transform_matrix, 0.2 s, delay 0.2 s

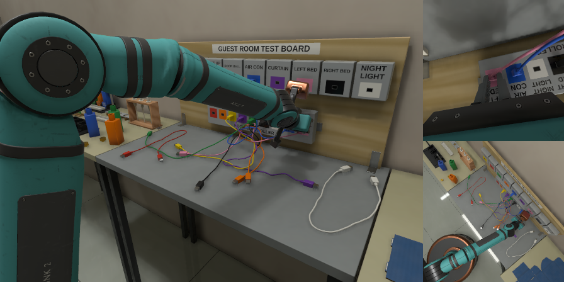R 900 167 113, 79 29 -55, -34 94 0, 16. Camera 208 -393 446, 47 79 -39, 85 -53 -5
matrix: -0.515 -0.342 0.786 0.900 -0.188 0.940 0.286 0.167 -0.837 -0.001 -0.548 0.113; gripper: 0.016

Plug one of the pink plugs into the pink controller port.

matrix: -0.511 -0.343 0.788 0.912 -0.187 0.939 0.288 0.172 -0.839 -0.001 -0.544 0.114; gripper: 0.000
